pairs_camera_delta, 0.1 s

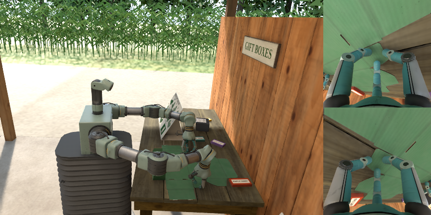R 218 435 1356, -7 83 56, -8 -56 82, 29, tips 0 -23 146, 19 11 146, -19 11 146. L 187 310 1675, -3 99 14, -10 -15 98, 29, tips 0 23 146, 20 -11 147, -19 -12 146. Base. Camera 904, 5 -93 -36

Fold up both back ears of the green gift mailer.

R: position x=-1 y=-2 z=+11 rotation rx=+0.1 ry=+0.0 rz=+0.1 grip=+1 thumb thumb_x=+0 thumb_y=-1 thumb_z=+0 index index_x=+0 index_y=+0 index_z=+0 middle middle_x=+0 middle_y=+0 middle_z=+0 | L: position x=+1 y=+5 z=-10 rotation rx=-0.1 ry=-0.1 rz=+0.1 grip=+1 thumb thumb_x=+0 thumb_y=+0 thumb_z=+0 index index_x=+0 index_y=-1 index_z=+0 middle middle_x=+0 middle_y=+0 middle_z=+0 | base forward=+0 left=+0 turn_left=+0.0
